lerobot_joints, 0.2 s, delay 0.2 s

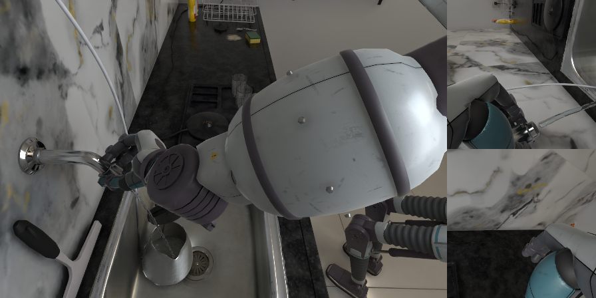R joints 146 10 -82 68 -105 90 -123, 858 118 1278, 0 0 -100, 100 0 0, 119, tips 21 -14 152, 30 130 154, 6 130 155. L joints 36 136 -55 94 64 36 -6, 570 864 1107, 62 58 -53, -69 72 -2, 22, tips 20 -36 153, 29 -79 154, 6 -78 154. Torso joints 349. Camera 201 942 1513, 47 -50 -72, -70 -72 4
{"right_j1.pos": 146.2, "right_j2.pos": 9.6, "right_j3.pos": -82.1, "right_j4.pos": 68.0, "right_j5.pos": -104.5, "right_j6.pos": 90.0, "right_j7.pos": -122.6, "right_grip.pos": 100, "right_thumb_x.pos": 21.3, "right_thumb_y.pos": -13.6, "right_thumb_z.pos": 151.9, "right_index_x.pos": 30.0, "right_index_y.pos": 129.6, "right_index_z.pos": 153.6, "right_middle_x.pos": 5.7, "right_middle_y.pos": 130.2, "right_middle_z.pos": 154.5, "left_j1.pos": 35.8, "left_j2.pos": 135.9, "left_j3.pos": -54.6, "left_j4.pos": 94.2, "left_j5.pos": 64.5, "left_j6.pos": 35.7, "left_j7.pos": -6.5, "left_grip.pos": 18, "left_thumb_x.pos": 20.4, "left_thumb_y.pos": -36.3, "left_thumb_z.pos": 152.8, "left_index_x.pos": 28.7, "left_index_y.pos": -78.7, "left_index_z.pos": 154.2, "left_middle_x.pos": 6.0, "left_middle_y.pos": -78.0, "left_middle_z.pos": 154.4, "t1.pos": 349.3}

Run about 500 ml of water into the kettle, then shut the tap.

{"right_j1.pos": 146.2, "right_j2.pos": 9.7, "right_j3.pos": -82.1, "right_j4.pos": 68.0, "right_j5.pos": -104.5, "right_j6.pos": 90.0, "right_j7.pos": -122.7, "right_grip.pos": 100, "right_thumb_x.pos": 21.2, "right_thumb_y.pos": -13.5, "right_thumb_z.pos": 151.9, "right_index_x.pos": 30.0, "right_index_y.pos": 129.5, "right_index_z.pos": 153.6, "right_middle_x.pos": 5.7, "right_middle_y.pos": 130.2, "right_middle_z.pos": 154.5, "left_j1.pos": 35.8, "left_j2.pos": 135.1, "left_j3.pos": -55.1, "left_j4.pos": 92.8, "left_j5.pos": 62.7, "left_j6.pos": 39.2, "left_j7.pos": -5.5, "left_grip.pos": 6, "left_thumb_x.pos": 26.4, "left_thumb_y.pos": -73.1, "left_thumb_z.pos": 137.9, "left_index_x.pos": 28.9, "left_index_y.pos": -54.3, "left_index_z.pos": 145.1, "left_middle_x.pos": 6.6, "left_middle_y.pos": -66.2, "left_middle_z.pos": 149.1, "t1.pos": 349.3}
